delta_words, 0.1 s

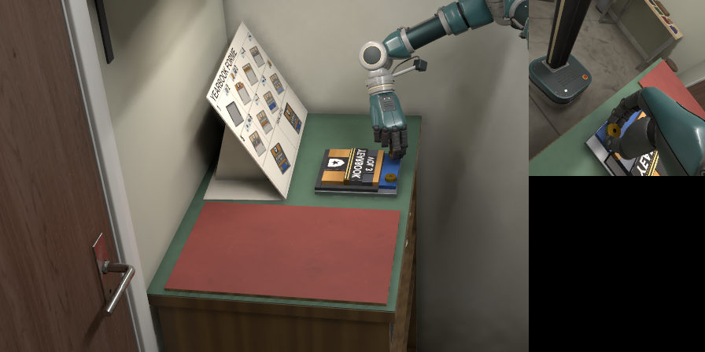R 211 1055 1773, -1 100 0, 15 0 -99, 17, tips 15 28 125, 24 59 125, 7 61 126, -10 43 56, -22 41 50. Base. Camera 1096, -5 52 85, 100 9 0

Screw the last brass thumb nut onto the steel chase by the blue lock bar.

R down 1 near 1 cw 25 close 15t501521493i499494498m499491496r500500500l500500500 B500500500
